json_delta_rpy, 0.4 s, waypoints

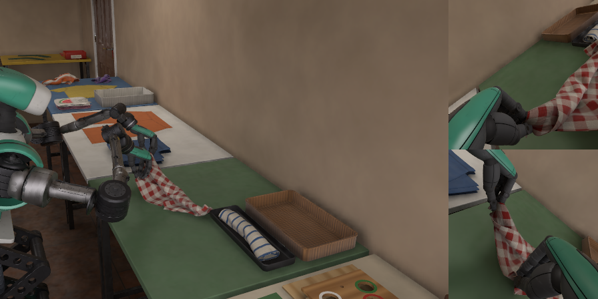R 527 17 102, 1 11 -99, 98 20 4, 0, tips 15 37 125, 17 49 125, 3 47 125, -13 47 122, -28 49 109. L 615 162 110, 1 -23 -97, -95 30 -8, 0, tips 16 -42 125, 25 -51 126, 5 -46 124, -13 -47 122, -28 -49 109. Base. Camera 68 -1526 768, 44 83 -33, 89 -46 3

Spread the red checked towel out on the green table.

{"right": {"position": {"x": -13.4, "y": -80.5, "z": 58.7}, "rotation": {"roll": 3.7, "pitch": 1.9, "yaw": -3.6}, "thumb": {"thumb_x": 3.7, "thumb_y": 28.0, "thumb_z": -12.9}, "index": {"index_x": 2.7, "index_y": -13.6, "index_z": -5.6}, "middle": {"middle_x": 1.7, "middle_y": -6.8, "middle_z": -4.0}, "little": {"little_x": 0.1, "little_y": 0.5, "little_z": 0.0}}, "left": {"position": {"x": -54.0, "y": -36.5, "z": 55.8}, "rotation": {"roll": 0.4, "pitch": 2.9, "yaw": 7.0}, "thumb": {"thumb_x": 1.5, "thumb_y": -28.2, "thumb_z": -13.2}, "index": {"index_x": -5.3, "index_y": 16.7, "index_z": -7.4}, "middle": {"middle_x": -0.1, "middle_y": 5.2, "middle_z": -3.0}, "ring": {"ring_x": 0.0, "ring_y": -0.5, "ring_z": 0.0}, "little": {"little_x": 0.0, "little_y": -0.2, "little_z": 0.0}}, "base": {"forward": 0.2, "left": -0.5, "turn_left": 0.0}}
